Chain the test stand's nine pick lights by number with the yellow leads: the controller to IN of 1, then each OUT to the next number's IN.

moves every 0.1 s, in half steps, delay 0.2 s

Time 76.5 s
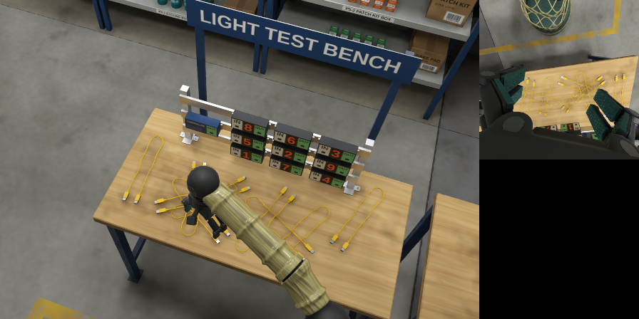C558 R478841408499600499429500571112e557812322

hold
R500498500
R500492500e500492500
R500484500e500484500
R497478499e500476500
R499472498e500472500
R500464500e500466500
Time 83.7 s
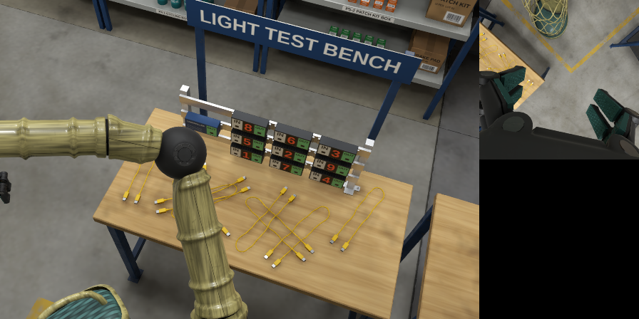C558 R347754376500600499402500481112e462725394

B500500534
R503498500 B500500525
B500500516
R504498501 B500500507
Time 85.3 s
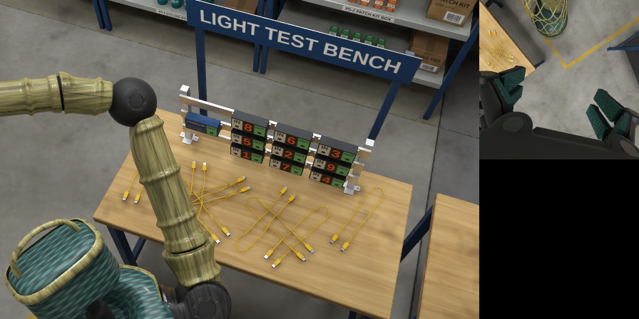C558 R325754398501600499405500470112e438725428

R504498501 B500500458
R505502510 B500500446
B500500437
R502498497 B499500432
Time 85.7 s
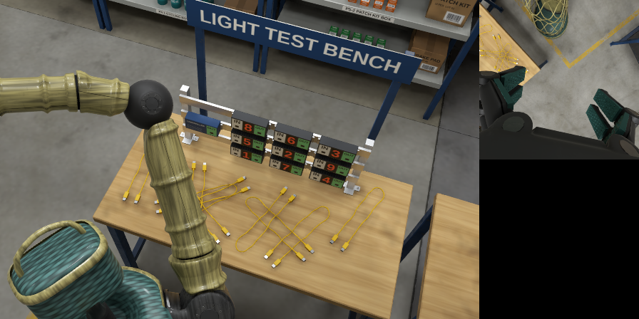C558 R337754409500600499402500481112e453725426

R502496494 B499500431
B500500433
B500500440
B500500451
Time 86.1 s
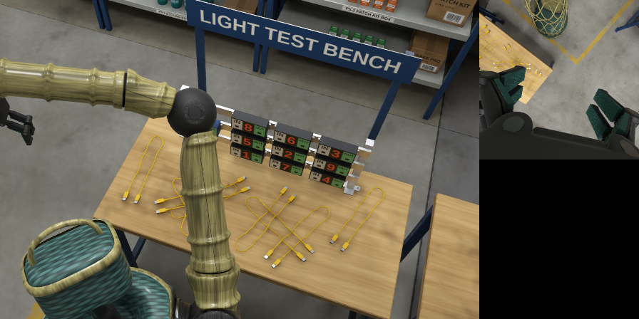C558 R362754426500600499400500502112e478725419

R496500498 B500500465
B500500480
R494500498
R494502500
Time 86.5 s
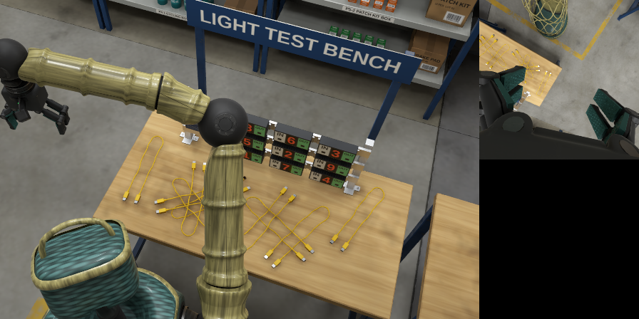C558 R376754433500600499401500513112e491725413

hold
hold
hold
hold
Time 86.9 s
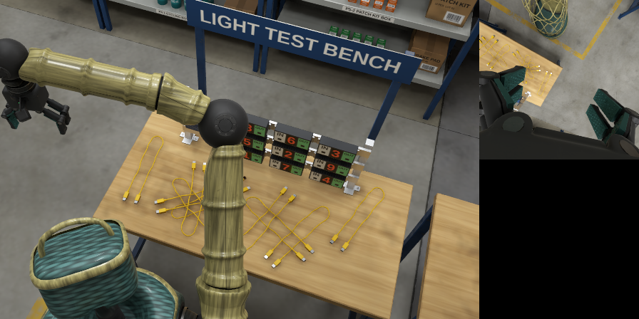C558 R375754433500600499401500513112e491725413

hold
hold
E494503
E472514
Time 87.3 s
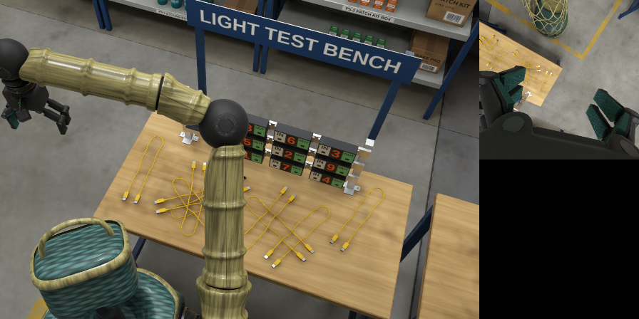C558 R375754433500600499401500513112e491725413

E440530
E407547
E384559
E376564
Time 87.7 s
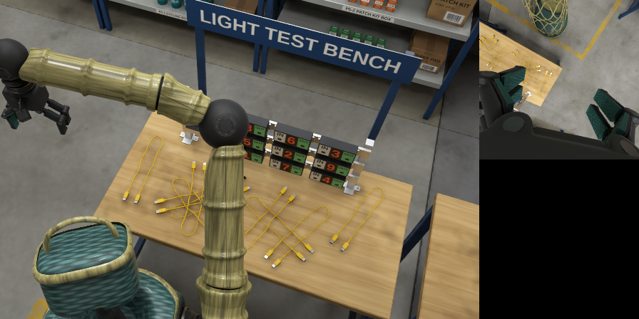C558 R376754433500600499401500513112e491725413

E383560
E407547
E441529
hold
